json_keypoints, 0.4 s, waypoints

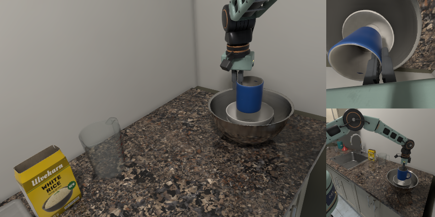R 738 76 162, -1 -2 -100, 49 87 -2, 5. Camera 32 294 520, 88 3 -48, -3 -99 -12
{"arm": {"points": [738.9, 78.1, 281.8, 731.7, 65.1, 162.1, 744.0, 86.5, 161.6]}}

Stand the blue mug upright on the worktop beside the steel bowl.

{"arm": {"points": [688.0, 85.3, 326.6, 681.3, 74.2, 206.9, 691.2, 91.5, 206.4]}}
